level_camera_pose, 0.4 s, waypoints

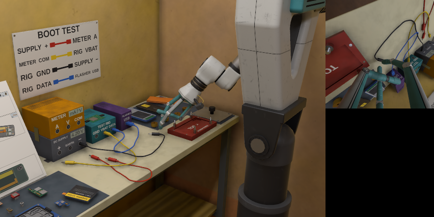R 6 608 1402, -60 80 2, -80 -60 4, 41, tips 0 53 154, 12 7 200, -12 6 200. Base. Camera 646, 0 36 93, 100 -1 0
R502652601440580502420440504041t500500500i500500500m500500500 B500500500

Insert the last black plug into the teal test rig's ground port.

R501660600440580503420440504041t500499499i501501501
